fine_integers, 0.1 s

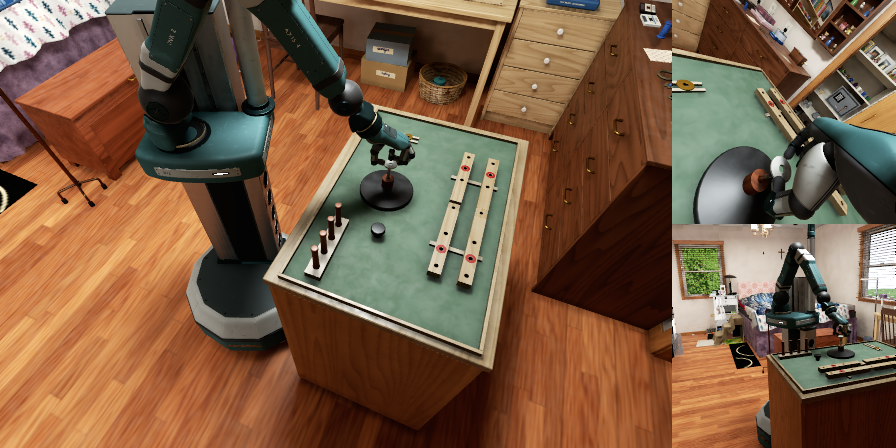R 85 527 108, 1 3 -100, 6 100 4, 18, tips 16 23 107, 17 67 108, 7 45 62. Base. Camera 781 401 767, -61 -2 -79, -2 100 -1
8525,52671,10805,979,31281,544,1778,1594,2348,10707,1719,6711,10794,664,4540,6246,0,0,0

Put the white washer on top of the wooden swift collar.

8365,52599,10155,1000,31269,541,235,1527,2541,10573,1777,6204,10546,666,4550,6249,2,0,2
